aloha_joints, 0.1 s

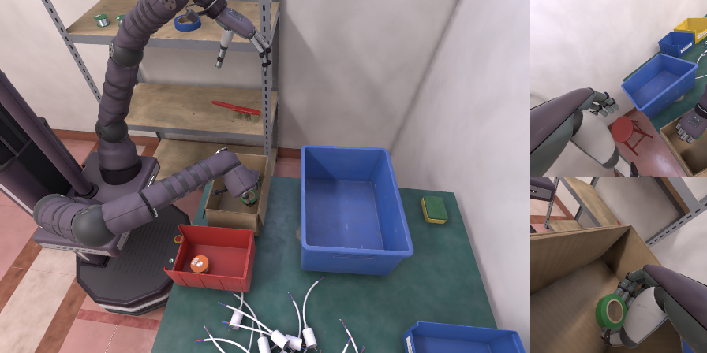R joints 16 51 56 82 -28 59 -66, 640 3 57, 14 3 -99, -21 98 0, 54, tips 15 7 140, 21 76 141, 4 75 141, -13 70 136, -27 72 121. L joints -17 25 27 45 -47 89 23, 615 168 467, 0 0 -100, -100 0 0, 114, tips 15 24 137, 21 -109 141, 4 -109 140, -13 -110 136, -28 -111 118. Torso joints 323. Camera 799 -603 933, -10 62 -78, 99 13 -2
[-0.289, 0.436, 0.468, 0.782, -0.825, 1.558, 0.400, 1.00, 0.015, 0.024, 0.137, 0.021, -0.109, 0.141, 0.004, -0.109, 0.140, -0.013, -0.110, 0.136, -0.028, -0.111, 0.118, 0.274, 0.884, 0.976, 1.432, -0.483, 1.022, -1.158, 0.48, 0.015, 0.007, 0.140, 0.021, 0.076, 0.141, 0.004, 0.075, 0.141, -0.013, 0.070, 0.136, -0.027, 0.072, 0.121, 0.323]

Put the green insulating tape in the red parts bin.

[-0.290, 0.436, 0.468, 0.780, -0.825, 1.558, 0.400, 1.00, 0.015, 0.024, 0.137, 0.021, -0.109, 0.141, 0.004, -0.109, 0.140, -0.013, -0.110, 0.136, -0.028, -0.111, 0.118, 0.237, 0.840, 1.023, 1.335, -0.460, 1.146, -1.126, 0.35, 0.016, 0.017, 0.139, 0.021, 0.067, 0.139, 0.004, 0.071, 0.140, -0.013, 0.069, 0.136, -0.027, 0.072, 0.121, 0.323]
